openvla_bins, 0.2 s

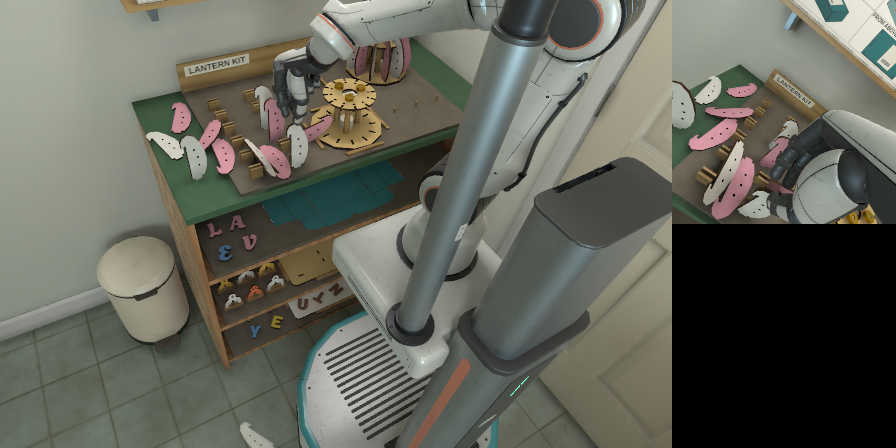R -99 -258 1085, -7 65 75, -51 -67 54, 14, tips 22 49 177, 33 84 178, 9 84 178, -14 57 94, -30 56 85. Base. Camera 1699, 7 -65 -75

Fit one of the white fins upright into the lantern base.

127 134 135 128 129 129 27 128 128 128 128 128 128 128 128 128 128 128 128 128 128 128 128 128 128
